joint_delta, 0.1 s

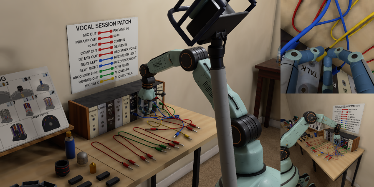R joints 8 31 75 2 59 -111, 582 -83 54, 7 0 -100, -19 98 -2, 5, tips 0 -15 145, 6 5 144, -7 6 144. Torso joints 131. Base. Camera -596 1187 782, 65 -68 -33, -72 -69 0

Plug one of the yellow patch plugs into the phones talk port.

R500499501500499500504t501527482i490483489m507483491
